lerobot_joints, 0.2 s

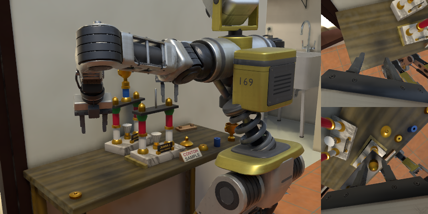R joints 86 26 -83 108 88 -96 120, 386 -52 227, 0 0 -100, -62 -78 0, 39. L joints 48 109 -62 137 88 -47 4, 318 341 205, 37 -20 -91, -48 -88 0, 54. Torso joints 368. Base. Camera -617 893 532, 72 -65 -24, -67 -74 -1
{"right_j1.pos": 86.0, "right_j2.pos": 25.5, "right_j3.pos": -82.7, "right_j4.pos": 108.0, "right_j5.pos": 88.1, "right_j6.pos": -96.3, "right_j7.pos": 120.5, "right_grip.pos": 36, "left_j1.pos": 48.2, "left_j2.pos": 109.2, "left_j3.pos": -62.3, "left_j4.pos": 137.2, "left_j5.pos": 88.0, "left_j6.pos": -47.3, "left_j7.pos": 3.5, "left_grip.pos": 49, "t1.pos": 367.7, "forward.pos": 0.0, "left.pos": 0.0, "turn_left.pos": 0.0}

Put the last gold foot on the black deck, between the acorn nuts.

{"right_j1.pos": 87.8, "right_j2.pos": 28.2, "right_j3.pos": -80.6, "right_j4.pos": 110.6, "right_j5.pos": 91.1, "right_j6.pos": -98.5, "right_j7.pos": 121.1, "right_grip.pos": 36, "left_j1.pos": 48.2, "left_j2.pos": 109.2, "left_j3.pos": -62.3, "left_j4.pos": 137.3, "left_j5.pos": 88.0, "left_j6.pos": -47.3, "left_j7.pos": 3.6, "left_grip.pos": 49, "t1.pos": 367.6, "forward.pos": 0.0, "left.pos": 0.0, "turn_left.pos": 0.0}
